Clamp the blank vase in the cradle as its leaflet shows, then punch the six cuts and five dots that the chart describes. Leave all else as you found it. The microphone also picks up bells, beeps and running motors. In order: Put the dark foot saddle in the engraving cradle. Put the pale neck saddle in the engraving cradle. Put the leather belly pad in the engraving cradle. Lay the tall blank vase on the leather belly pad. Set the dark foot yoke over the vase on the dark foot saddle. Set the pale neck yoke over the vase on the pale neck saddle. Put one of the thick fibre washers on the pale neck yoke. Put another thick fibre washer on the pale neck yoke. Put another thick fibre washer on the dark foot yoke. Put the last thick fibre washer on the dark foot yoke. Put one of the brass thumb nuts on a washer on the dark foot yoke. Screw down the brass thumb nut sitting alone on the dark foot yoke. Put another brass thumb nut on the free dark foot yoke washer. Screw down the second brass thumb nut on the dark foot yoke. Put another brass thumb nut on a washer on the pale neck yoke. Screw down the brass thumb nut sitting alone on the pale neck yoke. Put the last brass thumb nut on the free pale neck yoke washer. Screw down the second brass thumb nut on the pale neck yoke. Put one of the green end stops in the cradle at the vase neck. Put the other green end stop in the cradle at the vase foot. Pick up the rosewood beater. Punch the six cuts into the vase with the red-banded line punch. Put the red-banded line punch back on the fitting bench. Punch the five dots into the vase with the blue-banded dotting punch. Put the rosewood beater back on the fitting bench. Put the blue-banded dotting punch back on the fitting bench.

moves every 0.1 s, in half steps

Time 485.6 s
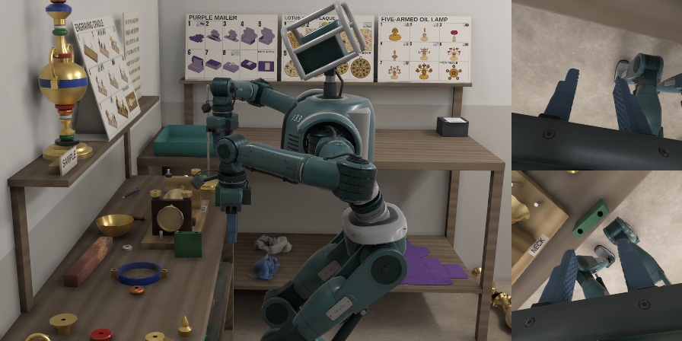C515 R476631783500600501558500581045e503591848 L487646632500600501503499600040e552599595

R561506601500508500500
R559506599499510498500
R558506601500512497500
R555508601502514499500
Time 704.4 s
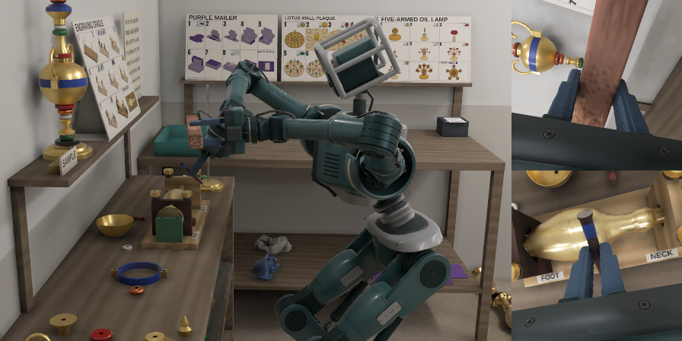C515 R455631722446584502503500600010e492570794 L460588661400505494505600502036e567578609

hold
hold
hold
R499494498501500507500e507490496
R496490495500500516500e511484491
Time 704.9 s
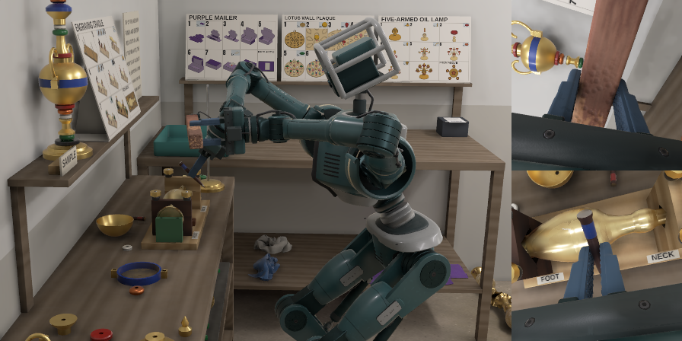C515 R454631721444583502503500600010e492570793 L460588661400505494505600502036e567578609

R494486490500500524500
R491484489499500530500
R490482488502500536500
R488478486503500537500
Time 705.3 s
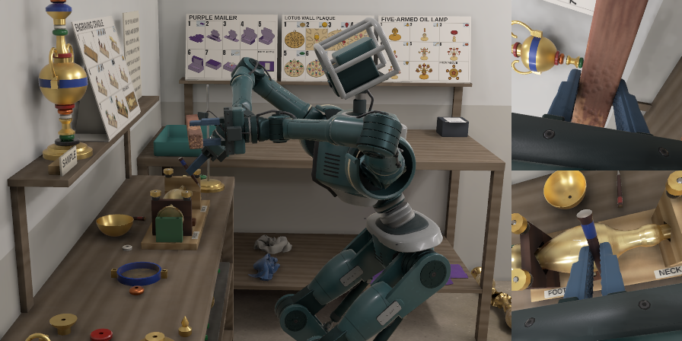C515 R453628719429570502503500600010e494566789 L460588661400505494505600502036e567578609

R490476485501500538500
R491476487501500538500
R490476485501498541500
R491476484501500541500e515488456
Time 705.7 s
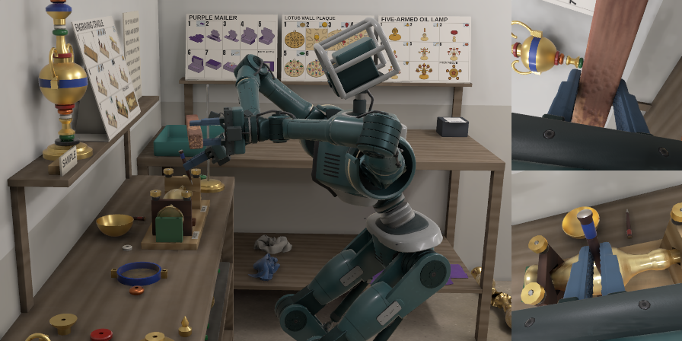C515 R450623716412547502502500600010e497564782 L460588661400505494505600502036e567578609

R493478485501500538500e513492454
R492482488500500537500e510496457
R490496498500500534500
R490514506502500527500
